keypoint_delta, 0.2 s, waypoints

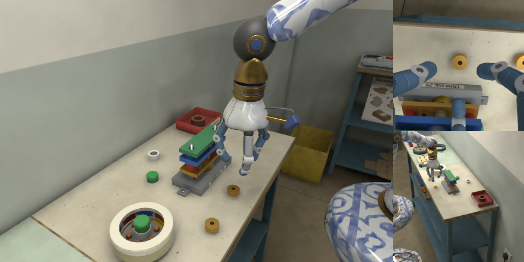R 98 334 488, -1 100 1, -85 0 -52, 52, tips 0 -37 147, 28 16 146, -28 16 147. Base. Camera 431, 0 47 88, 100 0 0

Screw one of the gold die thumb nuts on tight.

R504520492496500493506500507t500505500i497498500m503498500 B500500500
